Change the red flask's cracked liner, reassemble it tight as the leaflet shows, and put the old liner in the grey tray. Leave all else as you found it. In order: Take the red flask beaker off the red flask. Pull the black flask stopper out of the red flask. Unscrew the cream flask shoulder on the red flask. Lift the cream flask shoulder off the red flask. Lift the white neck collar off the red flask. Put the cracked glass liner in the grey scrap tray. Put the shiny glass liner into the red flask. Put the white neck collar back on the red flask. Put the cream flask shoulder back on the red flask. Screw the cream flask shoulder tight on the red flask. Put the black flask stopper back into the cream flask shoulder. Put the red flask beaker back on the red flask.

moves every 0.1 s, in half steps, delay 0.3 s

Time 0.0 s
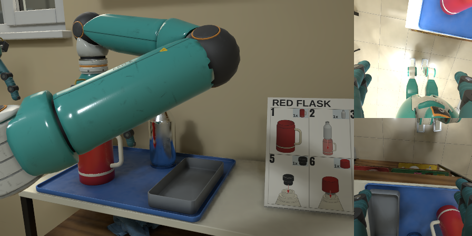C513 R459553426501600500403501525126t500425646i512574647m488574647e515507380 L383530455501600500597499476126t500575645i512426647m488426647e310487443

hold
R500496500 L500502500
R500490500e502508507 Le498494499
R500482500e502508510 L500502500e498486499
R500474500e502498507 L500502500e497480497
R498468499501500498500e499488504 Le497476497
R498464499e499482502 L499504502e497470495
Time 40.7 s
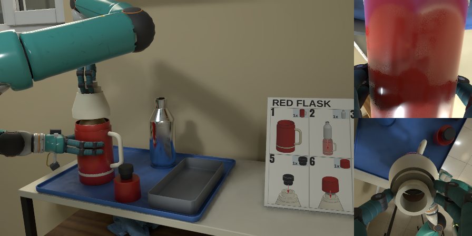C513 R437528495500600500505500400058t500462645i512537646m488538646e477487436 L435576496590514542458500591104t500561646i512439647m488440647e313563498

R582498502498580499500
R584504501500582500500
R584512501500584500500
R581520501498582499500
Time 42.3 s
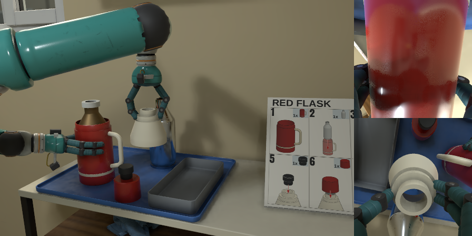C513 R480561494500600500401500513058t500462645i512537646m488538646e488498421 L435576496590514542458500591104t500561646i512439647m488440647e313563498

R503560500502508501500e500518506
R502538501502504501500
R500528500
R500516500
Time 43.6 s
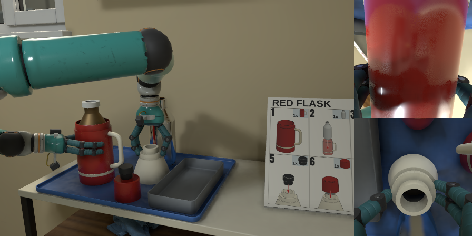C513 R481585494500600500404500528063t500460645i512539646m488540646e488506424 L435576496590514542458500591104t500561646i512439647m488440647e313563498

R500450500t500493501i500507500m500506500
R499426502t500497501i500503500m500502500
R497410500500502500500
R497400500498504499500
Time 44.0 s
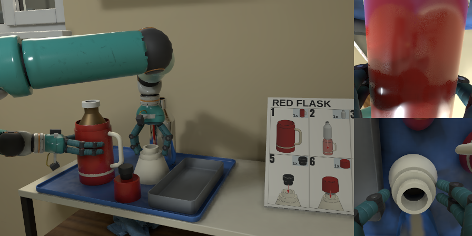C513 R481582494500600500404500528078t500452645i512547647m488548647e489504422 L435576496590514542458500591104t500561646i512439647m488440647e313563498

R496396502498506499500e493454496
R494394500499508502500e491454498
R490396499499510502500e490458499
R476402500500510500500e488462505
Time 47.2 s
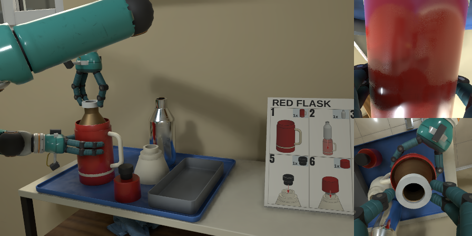C513 R437544495500600500416500554052t500464646i512533647m488533647e479486434 L435576496590514542458500591104t500561646i512439647m488440647e313563498

Rt500511497i500492498m500493498
Rt500518495i500487497m500489497
Rt500519495i500487497m500487497
Ri500486497m500486497
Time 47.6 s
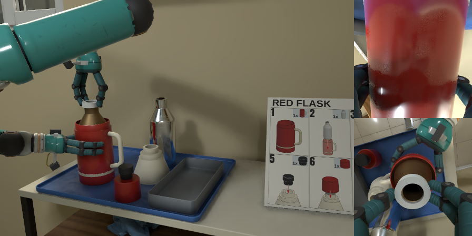C513 R437544495500600500416500555047t500466646i512531646m488530646e479486434 L435576496590514542458500591104t500561646i512439647m488440647e313563498

hold
Ri500485497
hold
Li500536499
hold
R502498501
R502482501
R504462501
R517442502e496472489
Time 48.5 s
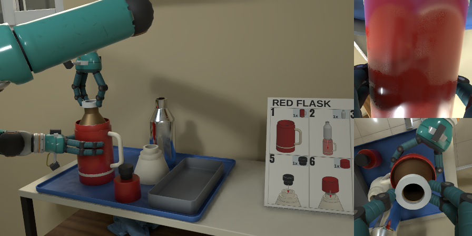C513 R437544495500600500416500555045t500468645i512530646m488530646e479486434 L435576496590514542458500591104t500561646i512439647m488440647e313563498

R536432502500502500500e500472482
R565456501500506500500e511486472
R592490503500508500500e520504467
R607512502500508500500e524514466
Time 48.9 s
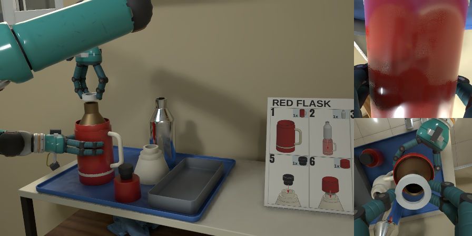C513 R439535495500600500417500555045t500468645i512530646m488530646e478482431 L435576495590514542458500591104t500561646i512439647m488440647e313563498

R607516502500508500500e522518471
R601528503501508498500e519518474
R591548505500508500500e516522482
R574570503500508500500
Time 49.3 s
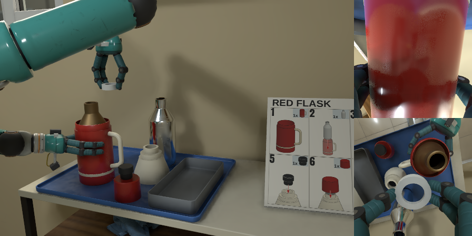C513 R459532495499600500420499560045t500468645i512530646m488530646e483483424 L435576496590514542458500591104t500561646i512439647m488440647e313563498

R554588502501506498500
R533600502501504498500
R519602503500504500500
R510604504500504500500
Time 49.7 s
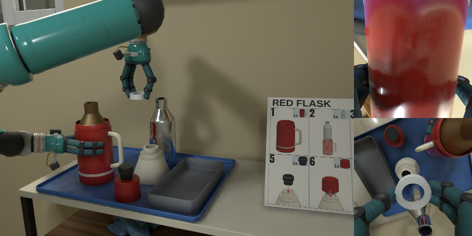C513 R476544495499600500423499564045t500468645i512530646m488530646e486490421 L435576496590514542458500591104t500561646i512439647m488440647e313563498

R507600501e505534507
R504578501500502500500
R503556500
R502538501
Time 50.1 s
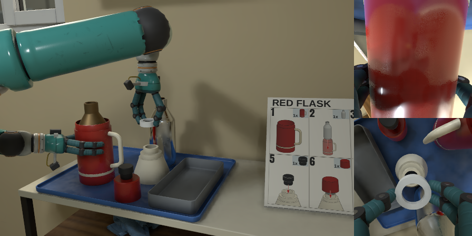C513 R480563495500600500425500566045t500468645i512530646m488530646e488497422 L435576496590514542458500591104t500561646i512439647m488440647e313563498

R500528500
R500514500
hold
R502504501
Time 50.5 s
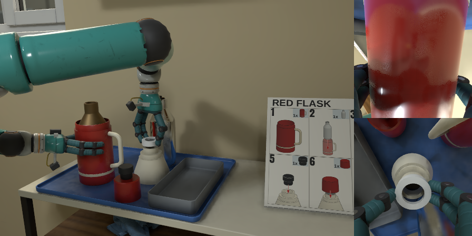C513 R481577495500600500425500566045t500468645i512530646m488530646e488502423 L435576495590514542458500591104t500561646i512439647m488440647e313563498

hold
Rt500513497i500489498m500490498
R502502501t500505499i500496499m500496499
R502500501t500499500i500501500m500501500
Rt500498500i500502500m500502500
Rt500497500i500503500m500503500
Rt500496500i500504500m500504500
R500496500t500489500i500512500m500512500
R500474500t500492500i500510500
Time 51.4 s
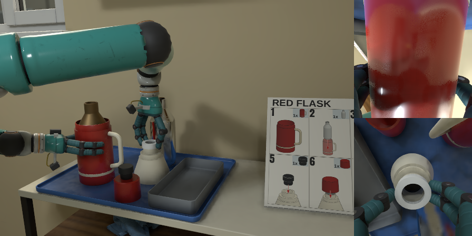C513 R481578495500600500425500566050t500465645i512533646m488532646e488503423 L435576495590514542458500591104t500561646i512439647m488440647e313563498

R499448502502502501500m500508500
R499432502503514505500
R496426499505526510500
R493420499507540517500e505466470
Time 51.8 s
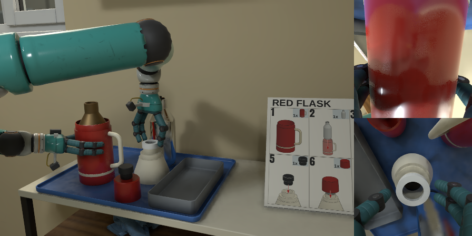C513 R481572495500600500426499567069t500456645i512543646m488542646e488500422 L435576495590514542458500591104t500561646i512439647m488440647e313563498

R490416496510550522500e507466461
R487414497512558526500e508470454
R485412495513560527500e506472453
R477420496512560529500
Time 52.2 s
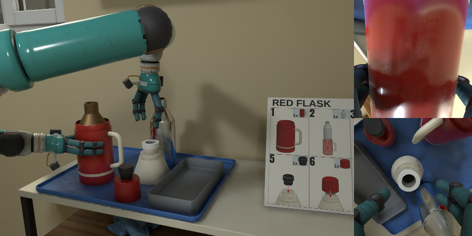C513 R479555495490599508448488584070t500456645i512543646m488543646e489494416 L435576495590514542458500591104t500561646i512439647m488440647e313563498

R470434495508560531500
R459454496504560535500
R450466494504558538500
R440480493503556539500
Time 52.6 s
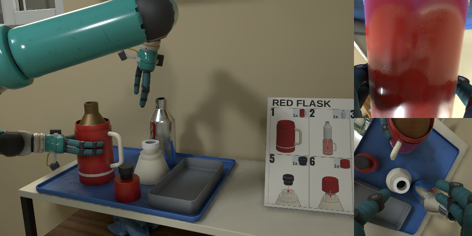C513 R473538494477594525493473596070t500456645i512543646m488543646e490489406 L435576495590514542458500591104t500561646i512439647m488440647e313563498

R433492492500556543500
R427504493501554545500
R424512490501552545500
R426514491499550544500
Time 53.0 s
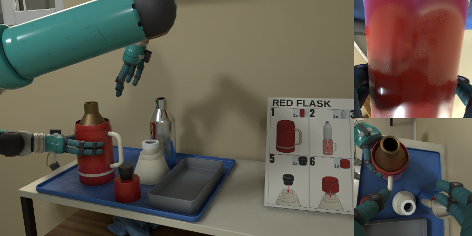C513 R460533493465585540541475588070t500456645i512543646m488543646e491488397 L435576495590514542458500591104t500561646i512439647m488440647e313563498

R430514492499544541500
R449510495499532531500
R469506497500520518500
R487502500499510510500
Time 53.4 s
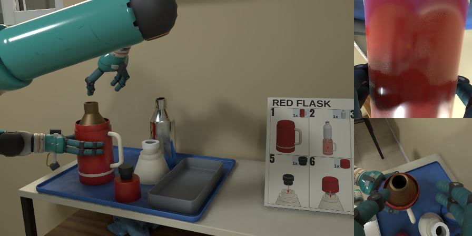C513 R446535492459573554572491568070t500456645i512543646m488543646e492489391 L435576495590514542458500591104t500561646i512439647m488440647e313563498

R497502500
hold
hold
R497512503t500505500i500496500m500496500
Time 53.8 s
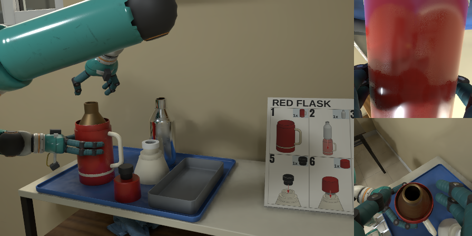C513 R439536492457568560581500558070t500456645i512543646m488543646e492489388 L435576495590514542458500591104t500561646i512439647m488440647e313563498

R496522505i500495500m500495500e501498511
R495526506t500505500i500495500m500495500
R495524506t500505500i500495500m500495500
R496524505t500505500i500495500m500495500
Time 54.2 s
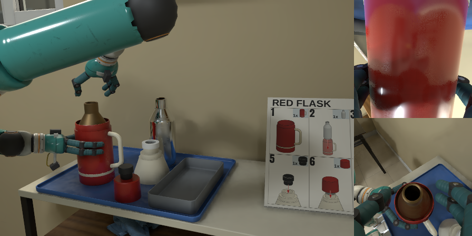C513 R439538492457568559581500558065t500459645i512541646m488541646e492489389 L435576495590514542458500591104t500561646i512439647m488440647e313563498

R497522503t500505500i500495500m500495500
R499520504t500505500i500495500m500495500
R499520504t500505500i500495500m500495500
R500518503t500504500i500495500m500495500
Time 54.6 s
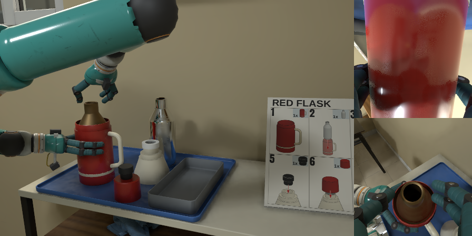C513 R438543493457568559581500559054t500465645i512535646m488535646e492490391 L435576495590514542458500591104t500561646i512439647m488440647e313563498

R500518503t500504500i500495500m500495500
R500518503t500504500i500495500m500495500
R500518503t500504500i500495500m500495500
R500512503t500504500i500495500m500495500
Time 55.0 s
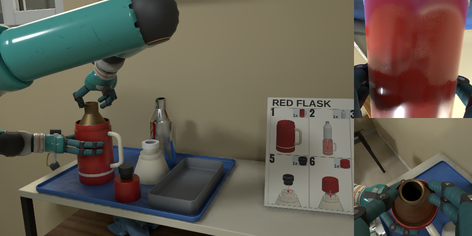C513 R437547493457568559581500559043t500470645i512530646m488530647e492491393 L435576495590514542458500591104t500561646i512439647m488440647e313563498

Rt500499500i500500501m500499500
Rt500512497i500492498m500492498
R502502501498502499500t500525490i500482494m500482494
Rt500534484i500474490m500475490
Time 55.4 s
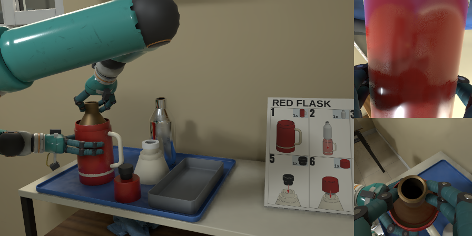C513 R437549494457568560581500559038t500471646i512527647m488526647e492492393 L435576495590514542458500591104t500561646i512439647m488440647e313563498

Rt500532485m500475491
Rt500532486i500474491m500474491
Ri500474490
hold
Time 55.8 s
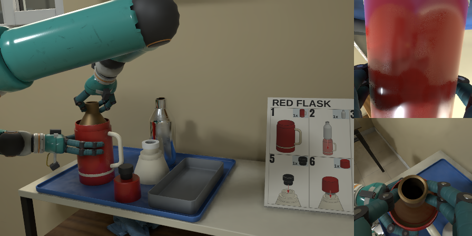C513 R437549494458568559581500558034t500474644i512525646m488525646e492491394 L435576495590514542458500591104t500561646i512439647m488440647e313563498

hold
R500482500
R500460500
R502432501
R502412501
R500396500
R500390500500498500500
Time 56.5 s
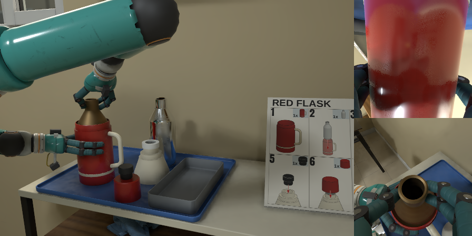C513 R437544493458568559582500558034t500474644i512525646m488525646e492490392 L435576495590514542458500591104t500561646i512439647m488440647e313563498

R500390500e492474501
R500392500e492472506
R500390500e489472509 Le500500494
R507400501e490478515
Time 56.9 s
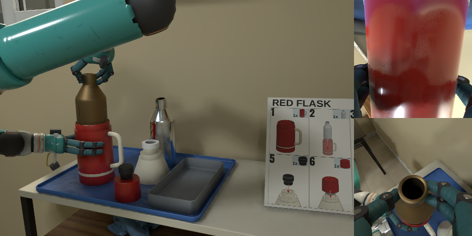C513 R438521493458568559581500558034t500475644i512525646m488525646e490485391 L435576495590514542458500591104t500561646i512439647m488440647e313563498

R542426497493508499500e493484505
R579460491483518498500e497492495
R600484488480524499500e499498489
R605500488479524497500e499498492
